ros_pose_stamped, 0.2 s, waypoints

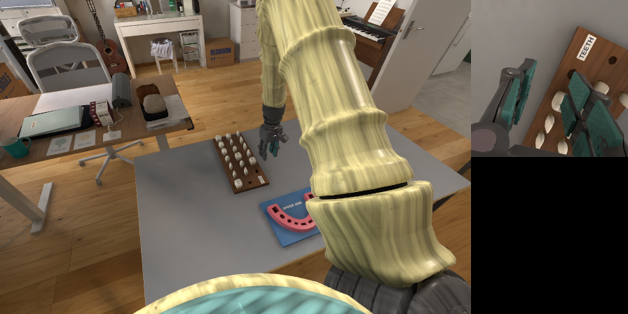R 666 -523 127, -1 -1 -100, 8 100 -1, 42. Base. Head -30 45. Camera 121 -41 811, 61 -35 -71, -50 -87 0
pose: {position: {x: 0.6657, y: -0.5228, z: 0.1266}, orientation: {x: -0.038, y: -0.999, z: 0.004, w: 0.003}}
gripper: {position: 0.0416}
base: {forward: 0.0000, left: 0.0000, turn_left: 0.000}
head: {pan: -0.523, tilt: 0.784}

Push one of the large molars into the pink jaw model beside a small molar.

pose: {position: {x: 0.7120, y: -0.5012, z: 0.1162}, orientation: {x: -0.069, y: -0.998, z: 0.000, w: 0.002}}
head: {pan: -0.525, tilt: 0.784}
